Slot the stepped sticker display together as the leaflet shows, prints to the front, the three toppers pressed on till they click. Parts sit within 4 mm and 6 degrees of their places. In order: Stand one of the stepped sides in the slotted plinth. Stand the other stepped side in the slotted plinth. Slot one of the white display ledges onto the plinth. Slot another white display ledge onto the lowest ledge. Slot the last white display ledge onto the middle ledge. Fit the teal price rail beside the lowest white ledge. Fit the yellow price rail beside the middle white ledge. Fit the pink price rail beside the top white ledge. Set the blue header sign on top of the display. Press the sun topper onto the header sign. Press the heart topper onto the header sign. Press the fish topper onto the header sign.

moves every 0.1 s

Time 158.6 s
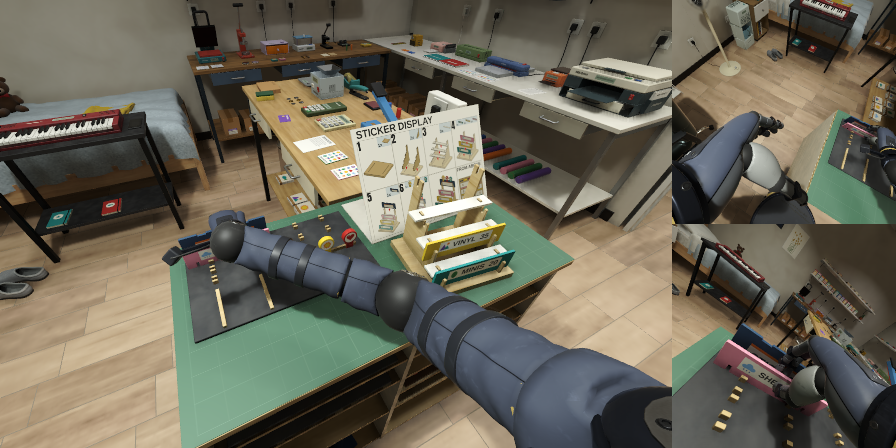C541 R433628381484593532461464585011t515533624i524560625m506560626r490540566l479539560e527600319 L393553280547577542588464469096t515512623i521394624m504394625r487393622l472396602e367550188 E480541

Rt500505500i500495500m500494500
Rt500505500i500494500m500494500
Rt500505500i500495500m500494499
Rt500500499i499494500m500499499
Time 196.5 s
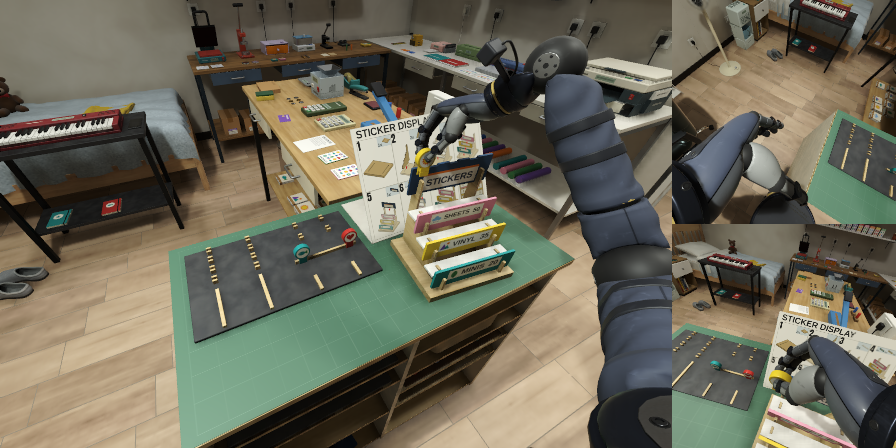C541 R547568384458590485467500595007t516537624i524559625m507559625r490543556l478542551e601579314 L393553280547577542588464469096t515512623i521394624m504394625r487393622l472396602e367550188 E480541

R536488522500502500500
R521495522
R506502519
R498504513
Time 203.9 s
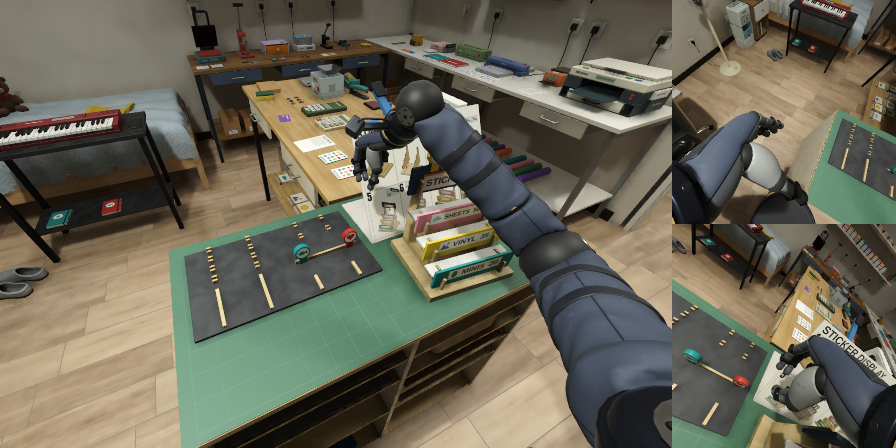C541 R515592391499600501459499591023t515528624i524566625m506566625r490540566l478539559e582583325 L393553280547578542588464469096t515512623i521394624m504394625r487393622l472396602e367550188 E480541

R475543497503499493500e488514499
R483545498502499495500
R490544498
R495541499500500499500
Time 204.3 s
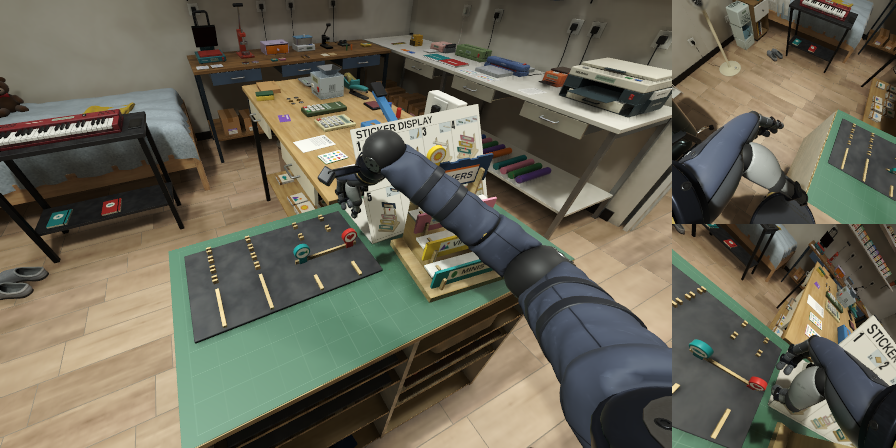C541 R509611390506600503458500591023t515528624i524566625m506566625r490540566l478539559e578590324 L393553280547578542588464469096t515512623i521394624m504394625r487393622l472396602e367550188 E480541

R499531500
R500521500
R501513500
R501507500
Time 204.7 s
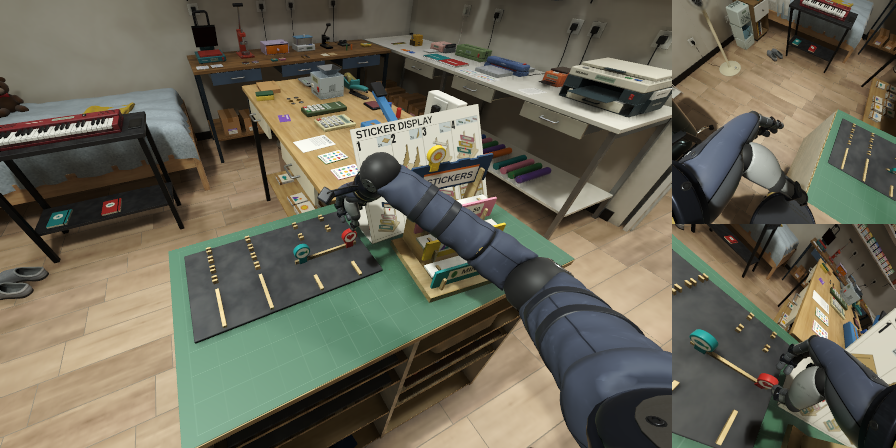C541 R509620390506600503458500591023t515528624i524566625m506566625r490540566l478539559e578594321 L393553280547578542588464469096t515512623i521394624m504394625r487393622l472396602e367550188 E480541

R500503500
hold
hold
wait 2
R499508500
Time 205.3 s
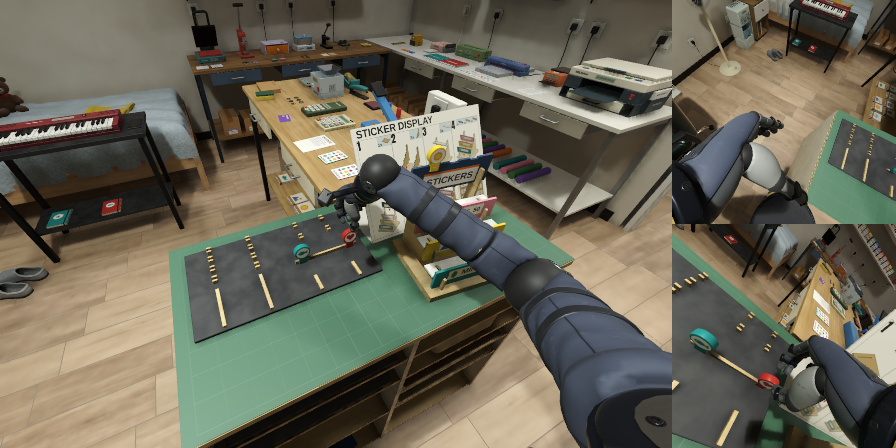C541 R509620390506600503458500591023t515528624i524566625m506566625r490540566l478539559e578595321 L393553280547578542588464469096t515512623i521394624m504394625r487393622l472396602e367550188 E480541

R498517500501500501500
R498520500
R499517500
R500510500
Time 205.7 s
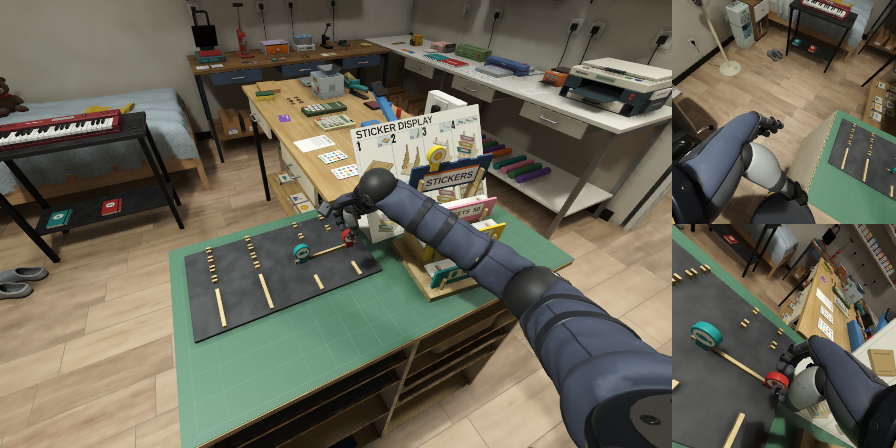C541 R508627390506600503458499591023t515528624i524566625m506566625r490540566l478539559e578598319 L393553280547578542588464469096t515512623i521394624m504394625r487393622l472396602e367550188 E480541

hold
R500500500
Rt500502500i500497500m500496500
Rt500503500i500496500m500495500
Ri500496500m500495500
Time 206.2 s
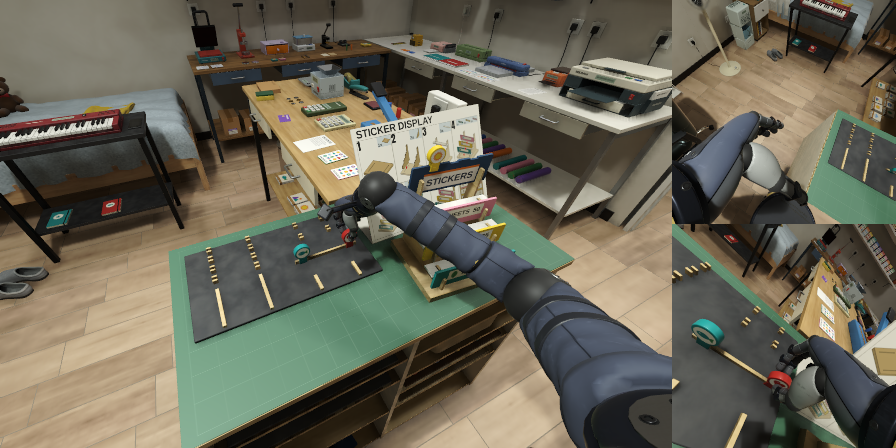C541 R508628390506600504458499591019t515529624i524564625m506563625r490540566l478539559e578598319 L393553280547578542588464469096t515512623i521394624m504394625r487393622l472396602e367550188 E480541

Rt500503501i500496500m500495500
Ri500496500m500495500
Rt500503500i500496500m500495500
Rt500505500i500496500m500495500
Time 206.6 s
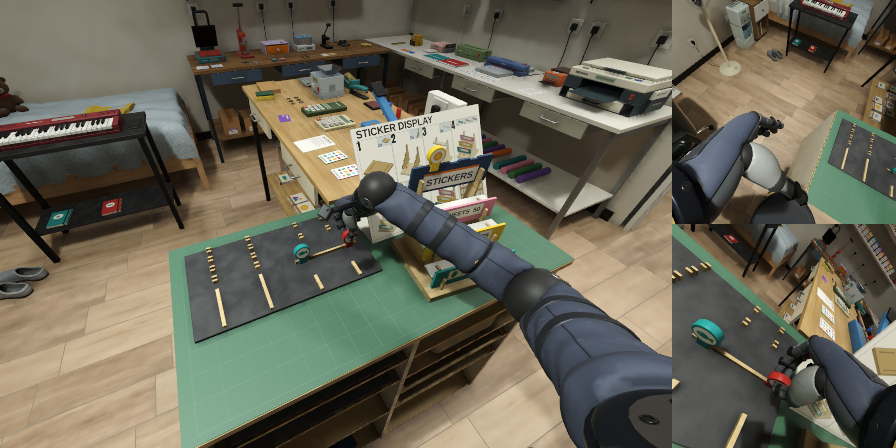C541 R508628390506600504458499591012t515532625i524559625m506558626r490540566l478539559e578598319 L393553280547578542588464469096t515512623i521394624m504394625r487393622l472396602e367550188 E480541

Rt500501500i500496500m500500499
Ri500495500m500500499
Rt500508498i499498499m500495498
Rt501520493i498494497m499490496r500500498l501500498
